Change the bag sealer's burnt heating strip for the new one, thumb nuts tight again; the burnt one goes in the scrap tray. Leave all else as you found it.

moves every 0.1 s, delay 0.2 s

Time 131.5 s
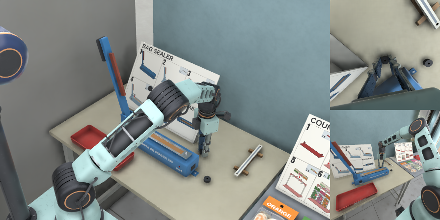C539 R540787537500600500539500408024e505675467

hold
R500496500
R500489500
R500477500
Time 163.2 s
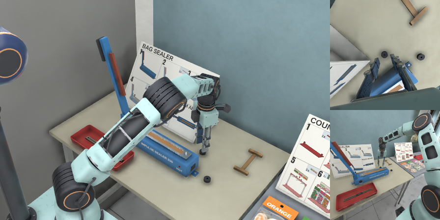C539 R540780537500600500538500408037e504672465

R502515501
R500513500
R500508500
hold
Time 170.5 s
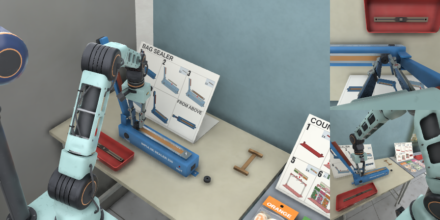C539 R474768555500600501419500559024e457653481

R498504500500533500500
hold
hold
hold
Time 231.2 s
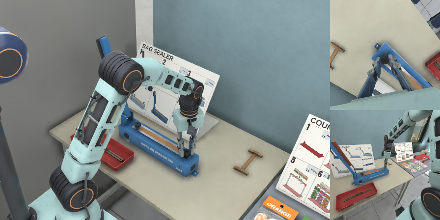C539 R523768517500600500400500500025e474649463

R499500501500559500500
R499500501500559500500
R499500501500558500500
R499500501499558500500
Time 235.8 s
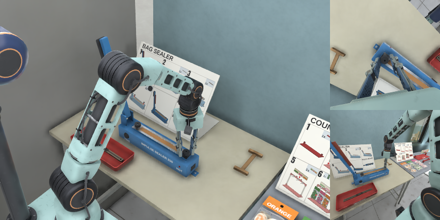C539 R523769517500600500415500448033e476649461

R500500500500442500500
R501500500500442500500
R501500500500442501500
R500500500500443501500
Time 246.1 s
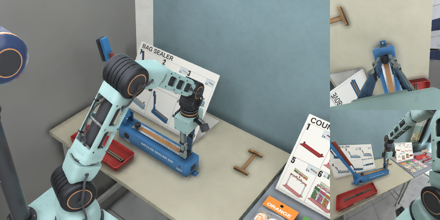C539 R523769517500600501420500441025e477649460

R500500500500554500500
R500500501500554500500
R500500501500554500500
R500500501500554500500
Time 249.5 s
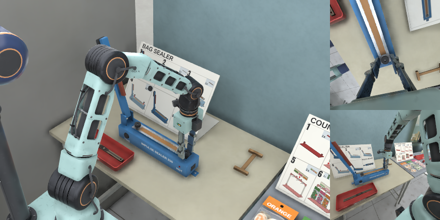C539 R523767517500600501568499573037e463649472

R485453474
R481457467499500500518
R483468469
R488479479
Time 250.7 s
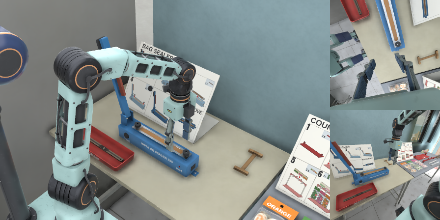C539 R514741501500600500568500573070e451639449

hold
hold
hold
hold
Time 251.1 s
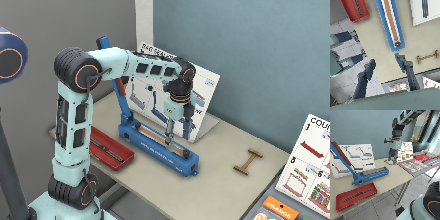C539 R515741501500600500568500573070e451639449

hold
hold
hold
hold
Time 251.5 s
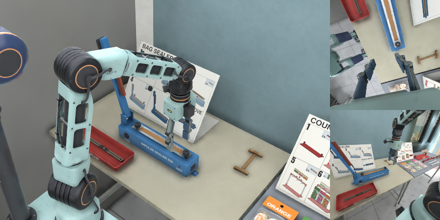C539 R515741501500600500568500573070e451639449

done
